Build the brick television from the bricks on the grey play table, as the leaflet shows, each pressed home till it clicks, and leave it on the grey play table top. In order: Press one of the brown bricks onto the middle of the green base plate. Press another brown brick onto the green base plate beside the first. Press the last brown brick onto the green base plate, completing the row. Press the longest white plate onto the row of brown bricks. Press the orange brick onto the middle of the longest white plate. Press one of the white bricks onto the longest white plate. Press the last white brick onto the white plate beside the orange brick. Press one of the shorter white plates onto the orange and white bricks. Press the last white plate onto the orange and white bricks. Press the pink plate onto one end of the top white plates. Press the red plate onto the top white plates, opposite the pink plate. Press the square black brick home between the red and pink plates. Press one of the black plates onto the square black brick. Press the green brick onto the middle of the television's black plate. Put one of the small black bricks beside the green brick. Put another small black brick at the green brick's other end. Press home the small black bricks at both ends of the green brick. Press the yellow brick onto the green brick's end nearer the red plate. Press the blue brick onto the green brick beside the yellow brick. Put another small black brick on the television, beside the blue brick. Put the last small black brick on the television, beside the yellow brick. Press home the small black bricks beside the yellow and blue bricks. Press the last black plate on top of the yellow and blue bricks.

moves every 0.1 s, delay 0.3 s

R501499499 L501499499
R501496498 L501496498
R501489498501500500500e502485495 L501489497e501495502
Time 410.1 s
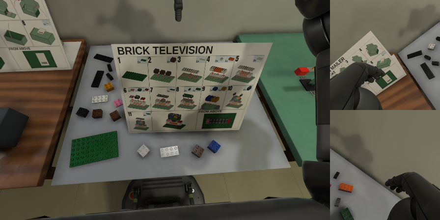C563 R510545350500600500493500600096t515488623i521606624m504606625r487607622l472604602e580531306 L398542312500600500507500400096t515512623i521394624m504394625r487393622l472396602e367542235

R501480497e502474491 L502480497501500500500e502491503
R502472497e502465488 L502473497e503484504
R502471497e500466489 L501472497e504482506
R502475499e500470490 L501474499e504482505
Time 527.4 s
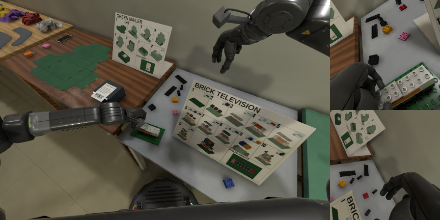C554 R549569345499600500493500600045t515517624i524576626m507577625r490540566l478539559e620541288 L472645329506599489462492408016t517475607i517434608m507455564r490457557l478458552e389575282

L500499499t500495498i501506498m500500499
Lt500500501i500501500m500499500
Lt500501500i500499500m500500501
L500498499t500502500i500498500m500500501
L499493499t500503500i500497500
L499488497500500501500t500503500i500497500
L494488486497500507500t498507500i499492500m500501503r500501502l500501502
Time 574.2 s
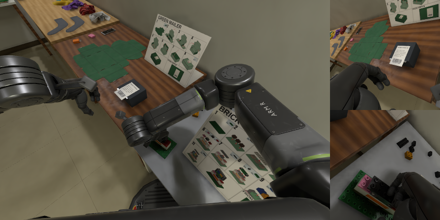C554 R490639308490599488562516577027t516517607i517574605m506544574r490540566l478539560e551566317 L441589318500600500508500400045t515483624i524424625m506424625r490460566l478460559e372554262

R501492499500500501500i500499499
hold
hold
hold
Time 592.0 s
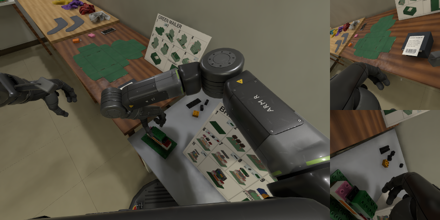C554 R494623314533588465562508578053t515505626i521590627m505556611r490541565l479539559e538555315 L421589316500600500508500400045t515483624i524424625m506424625r490460566l478460559e366552238

Rm501500494
hold
hold
hold
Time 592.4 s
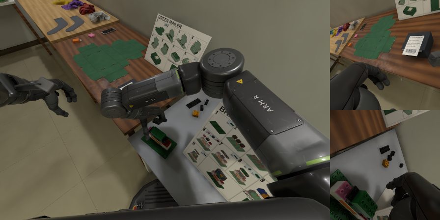C554 R494623314533588465562508578069t515488623i515601625m506543577r490540566l479539560e538555315 L421589316500600500508500400045t515483624i524424625m506424625r490460566l478460559e366552238

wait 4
R517504506500501507500t500510501i500495500
R534508513501502515500t500515501i500490500e552489509
R550512523501502520500t500514499i500491500e575484508
R556512530500501520500t500511493i500495498e580488501
R557513537500500517500t500512485i500493489
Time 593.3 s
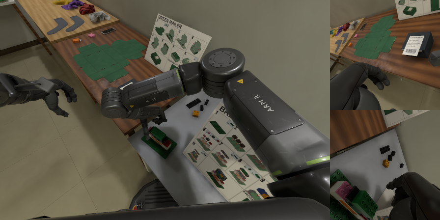C554 R496623315531588465562509578066t515491624i515599626m507544575r490540566l479539560e541555316 L421589316500600500508500400045t515483624i524424625m506424625r490460566l478460559e366552238

R554510541500498512500t501510485i501489483
R552509544501496508500t500504491i501490484e555505485
R552509544502496505500t500504496i500497493e546507484
R552509542503496503500t499501500i499500500
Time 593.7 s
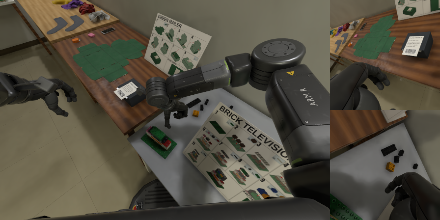C555 R515628326506593465559525577040t515510617i515587623m507544575r490540566l479539560e572550317 L421588316500600500508500400045t515483624i524424625m506424625r490460566l478460559e365552238

R555510540504496501500t501507498i501495498m500500498r500500498l500500499
R558509536506497500500t500499500i500499499m499500500r500500499l500499500
R560509530508499500500t501506498i501494498m500500498r500500499l500500499
R563510524509500500500t500498500i500502501m500500501r500500501l500500501
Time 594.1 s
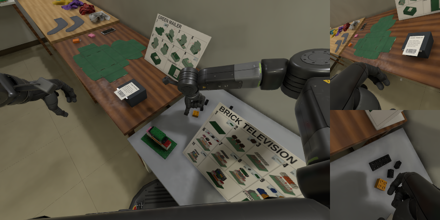C554 R536633344500594467552528580029t516516608i516578609m507544575r490540566l479539560e591552311 L421589316500600500508500400045t515483624i524424625m506424625r490460566l478460559e365552238

R564511518510501500500i500502500
R566511513512502500500t500497500
R564512509512503500500
R561515504512504500500
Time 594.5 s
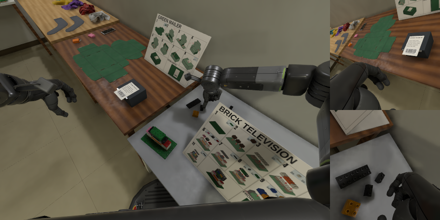C554 R559637357501597475550521584023t516520606i517573607m506544573r490540565l478539559e605554303 L421589316500600500508500400045t515483624i524424625m506424625r490460566l478460559e365552238

R552516502511504500500
R541519500509503500500e513506485
R527518500506502499500e506506492
R513512500
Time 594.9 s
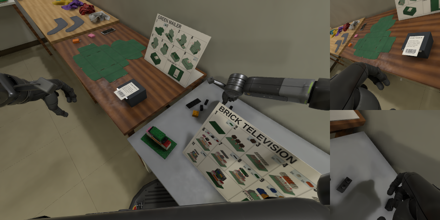C554 R585643362500600490553508584028t516517606i516577607m506544574r490540566l478539560e617556292 L421589316500600500508500400045t515483624i524424625m506424625r490460566l478460559e365552238

R505504500501501500500
hold
hold
hold
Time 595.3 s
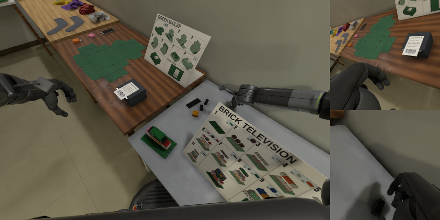C554 R597650363500600499556501583028t516517606i516577607m506544574r490540566l478539560e621559287 L421588316500600500508500400045t515483624i524424625m506424625r490460566l478460559e365552238

hold
hold
R498499500
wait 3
R502504501501503500500
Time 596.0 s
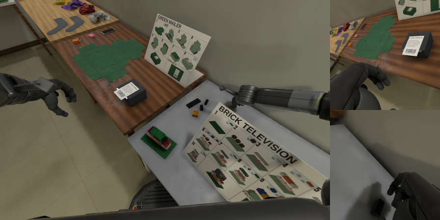C554 R597650363500600499556500583028t516517606i516577607m506544574r490540566l478539560e621559287 L421589316500600500508500400045t515483624i524424625m506424625r490460566l478460559e365552238

R504508503501506500500
R504512502
R502513501
R500515500500501500500
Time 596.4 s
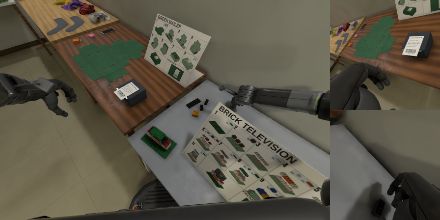C554 R597651363500600500558500581028t516517606i516577607m506544574r490540566l478539560e621559288 L421589316500600500508500400045t515483624i524424625m506424625r490460566l478460559e365552238

R500515500t500503500i500497500
R500509500t501508500i501492500
Rt501511500i501488501
Rt501509500i501489501
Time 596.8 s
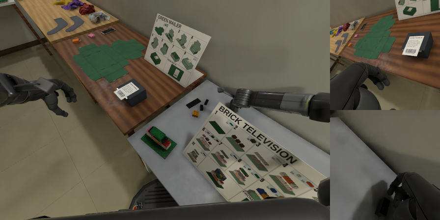C554 R598657364500600500561500579027t516518606i516576607m506544574r490540566l478539560e619562289 L421589316500600500508500400045t515483624i524424625m506424625r490460566l478460559e365552238

Rt500503500i500500499
Rt500498498i501497497m500500499r500500499l501500499
Rt500503497i502492495m500500497r500500497l501500497
Rt500507497i502489496
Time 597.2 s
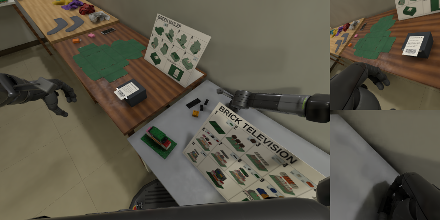C554 R598658364500600500561500579015t517525607i517568609m506544574r490540566l478539560e618564290 L421589316500600500508500400045t515483624i524424625m506424625r490460566l478460559e365552238

Rm500500497r500500497l501500497
Rt501511497i502487496m500500497r500500497
R499496500t501511496m500500497r500500497l500500498
R499481500i502487495m500500497r500500497l500500498
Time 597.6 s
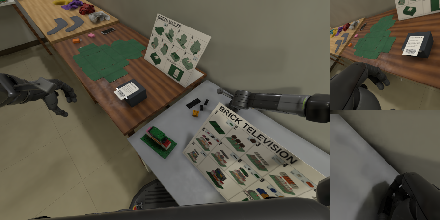C554 R598658364500600500561500579016t517524606i518567607m506544572r490540563l479539557e618564290 L421589316500600500508500400045t515483624i524424625m506424625r490460566l478460559e365552238

R496464500m500500497l500500498
R480457504i502487494m500500497r500501497l500501498
R458460507
R441468507m500500497l500501498e479488524
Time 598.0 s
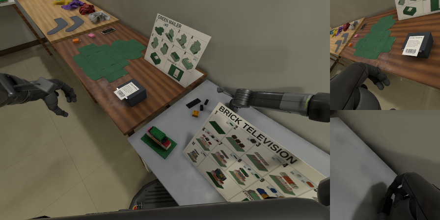C554 R598654364500600500561500579015t517525607i518567608m506544568r490540560l479539554e619562289 L421589316500600500508500400045t515483624i524424625m506424625r490460566l478460559e365552238

R435475505e473491528
R432481499500499500500m500501498r500501499l500501499e469494529
R433484492
R435485482
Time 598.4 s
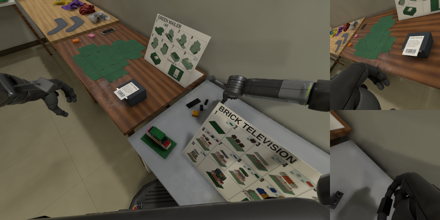C554 R581639366500600500561500579015t518525607i518567608m506544564r490541557l478541552e616557293 L421589316500600500508500400045t515483624i524424625m506424625r490460566l478460559e365552238

R437486474r499501499
R440487467
R441487462
R444488458
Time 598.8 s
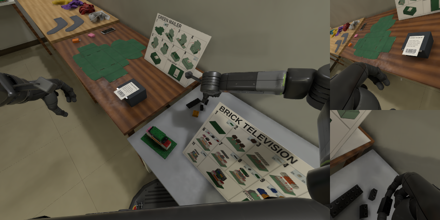C555 R554633362500600501560499580016t518525607i518567608m506545563r490542557l478541551e604555304 L421588316500600500508500400045t515483624i524424625m506424625r490460566l478460559e365552238

R446489457
R446489458
R444490458e446494516
R443491461e437479514
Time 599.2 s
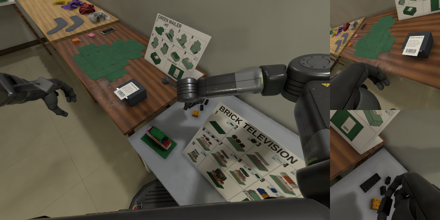C554 R531628346500600501560499580016t518525607i518567608m506545563r490542556l478541551e591555311 L421589316500600500508500400045t515483624i524424625m506424625r490460566l478460559e365552238

R442492463e432481509
R445496468e438495503
R450502473e447508499
R463511481e462521497
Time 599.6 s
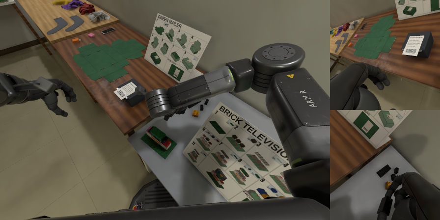C554 R508624330500600501560499580016t518525607i518567608m506545563r490542556l478541551e570553317 L421589316500600500508500400045t515483624i524424625m506424625r490460566l478460559e365552238

R476516488e477527496
R489513495e490521497
R497504499e496510498
R501500500500499500500e500502500
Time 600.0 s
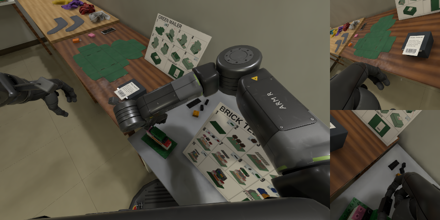C554 R490626321500600501560499580016t518525607i518567608m506545563r490542556l478541551e548554318 L421589316500600500508500400045t515483624i524424625m506424625r490460566l478460559e366552238

hold
hold
R500502500500502501500
R500507500501504501500e499513498
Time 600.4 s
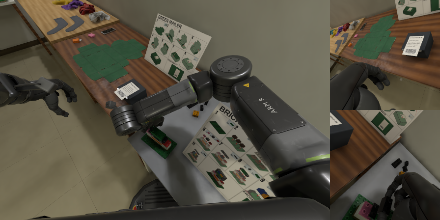C554 R488629320500600500560500580016t518525607i518567608m506545563r490542556l478541551e545560317 L421589316500600500508500400045t515483624i524424625m506424625r490460566l478460559e365552238

R500512500e499522496
R501515500e499521496
R502513499
R502509499
